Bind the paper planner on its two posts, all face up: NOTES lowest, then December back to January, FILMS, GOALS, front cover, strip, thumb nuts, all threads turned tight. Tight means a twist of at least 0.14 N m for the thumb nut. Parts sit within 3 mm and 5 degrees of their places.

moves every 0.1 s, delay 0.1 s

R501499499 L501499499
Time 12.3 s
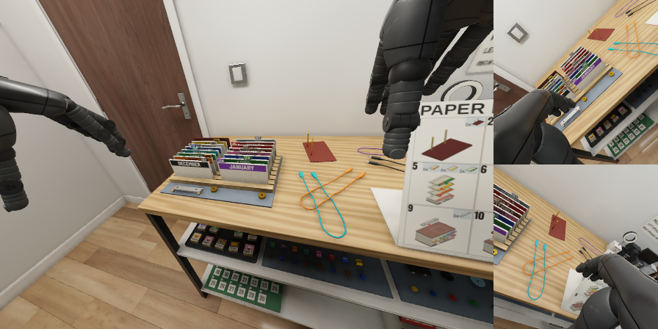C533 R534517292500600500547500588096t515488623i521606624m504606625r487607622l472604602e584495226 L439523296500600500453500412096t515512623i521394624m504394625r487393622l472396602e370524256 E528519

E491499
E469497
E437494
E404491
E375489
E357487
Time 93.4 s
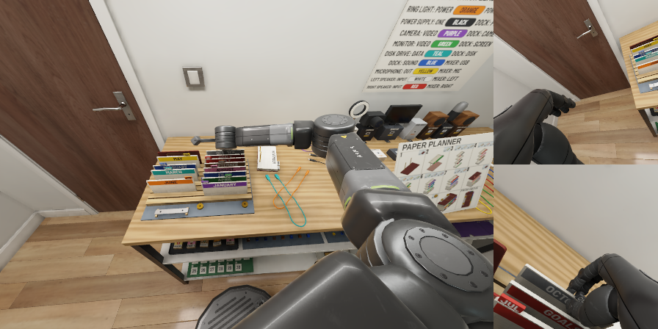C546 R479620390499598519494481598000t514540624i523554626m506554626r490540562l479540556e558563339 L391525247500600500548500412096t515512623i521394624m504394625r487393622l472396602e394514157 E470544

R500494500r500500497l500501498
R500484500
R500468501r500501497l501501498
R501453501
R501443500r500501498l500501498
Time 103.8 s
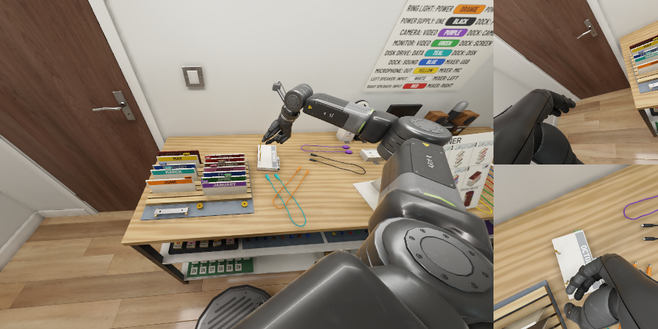C546 R519604388439578486554554564010t515535624i524559625m506559625r490540566l479539560e594556325 L391525247500600500548500412096t515512623i521394624m504394625r487393622l472396602e393514157 E470544

R462496484516480485500
R463497483516480484500
R463497483516480484500
R462497483516479484500
R463497482516479484500
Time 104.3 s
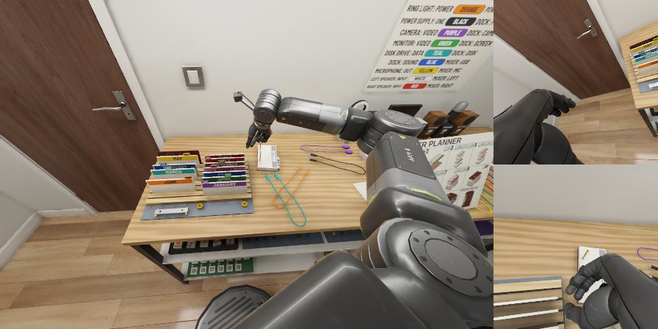C546 R502603380468594494536518592010t515535624i524559625m506559625r490540566l479539560e582555332 L391525247500600500548500412096t515512623i521394624m504394625r487393622l472396602e394514157 E470544

R464499482516480484500
R463501482516480485500
R466508483515481486500
R470517485514483487500
R478522489510487490500
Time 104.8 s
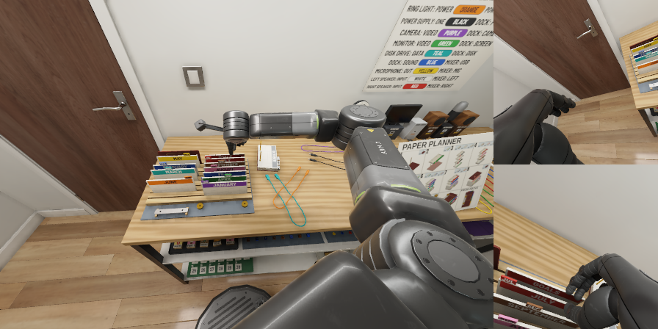C546 R485606373493599514503486599010t515535624i524559625m506559625r490540566l479539560e567556338 L391525247500600500548500412096t515512623i521394624m504394625r487393622l472396602e394514157 E470544

R485521493506491493500
R493514497504495497500
R497506498502498499500
R500501499
hold
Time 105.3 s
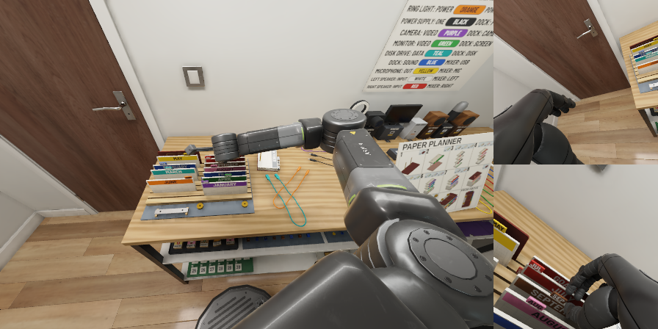C546 R481612371499598520493480598010t515535624i524559625m506559625r490540566l479539560e562559339 L391525247500600500548500412096t515512623i521394624m504394625r487393622l472396602e394514157 E470544

hold
hold
R501500501
hold
hold
R501500501
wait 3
R500505500
R500511500499501500500
R500513500
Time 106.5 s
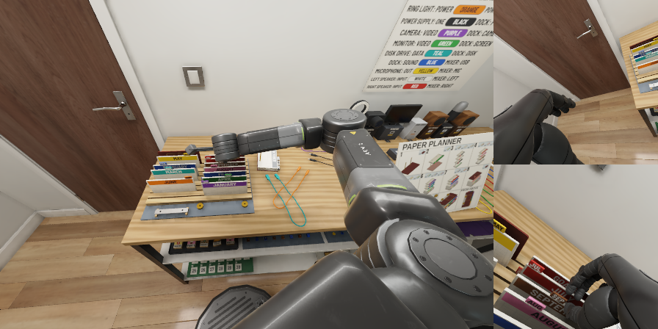C546 R481614371499598520493480598010t515535624i524559625m506559625r490540566l479539560e562560339 L391525247500600500548500412096t515512623i521394624m504394625r487393622l472396602e394514157 E470544

R500511501
R500509501
R500507501
R500504500
hold
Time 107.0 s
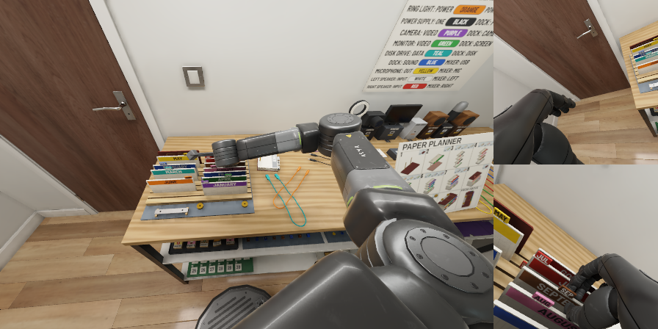C546 R481619371499598519494481598010t515535624i524559625m506559625r490540566l479539560e561562339 L391525247500600500548500412096t515512623i521394624m504394625r487393622l472396602e394514157 E470544

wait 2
Rt500501500i500499500m500498500
Rt500504500i500497500m500496500
hold
Ri500496500m500496500
Rt500503500i500496500m500496500
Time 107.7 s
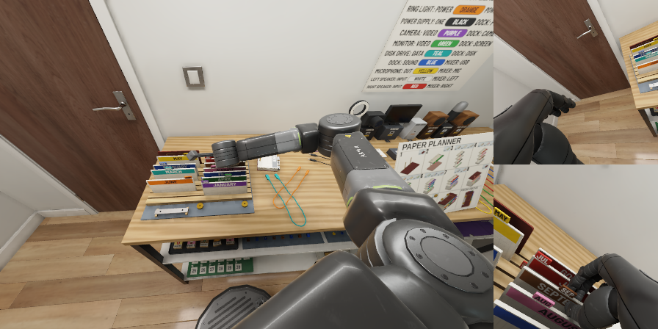C546 R481619371499598520494480598004t515538624i524556625m506556625r490540566l479539560e561562339 L391525247500600500548500412096t515512623i521394624m504394625r487393622l472396602e394514157 E470544

Rt500499500m500498500
Ri499496500m500501500
Rt500506498i499499499m500498499l500500499
Rt501513496i498497499m500495498r500500497l500500498
Rt502518493i498494497m499492496l501500497
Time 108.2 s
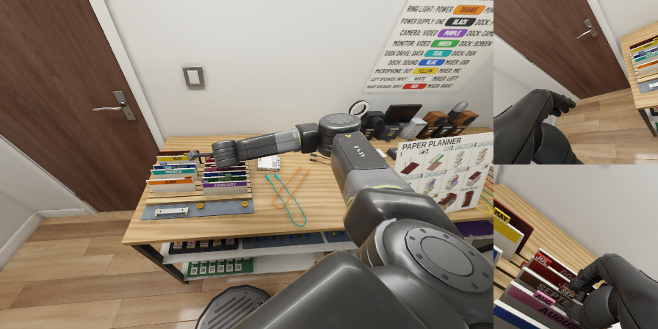C546 R480619371499598520494480598002t515538624i524554625m506554625r490540566l479539559e561562339 L391525247500600500548500412096t515512623i521394624m504394625r487393622l472396602e394514157 E470544

Rt502516494r500500497
Ri499492496m499492496r500500497l501501497
Ri499492497
Rr500500497l500500498
R501500501r500501497l500500498
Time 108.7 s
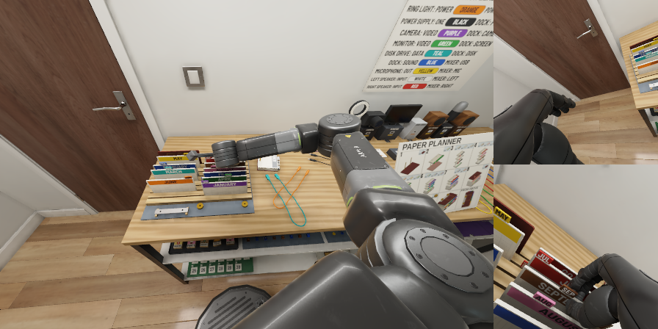C546 R480619371499598519494481598000t515540623i524554625m506554625r490540561l479540555e561562339 L391525247500600500548500412096t515512623i521394624m504394625r487393622l472396602e394514157 E470544

R501492501
R501481501r500501497l500501498
R500464501e502480501
R500451500
R500444500t501514495r500501499l500501499
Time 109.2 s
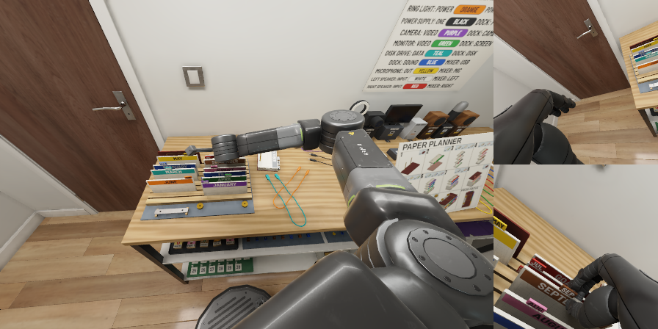C546 R481609371499598519494481598000t515540623i524554625m506554625r490541557l478540552e562555339 L391525247500600500548500412096t515512623i521394624m504394625r487393622l472396602e394514157 E470544

R502445501499500500500
R511452506495505505500
R522464511490510510500r500501499l500501499
R531479515485514514500
R535490517483516515500
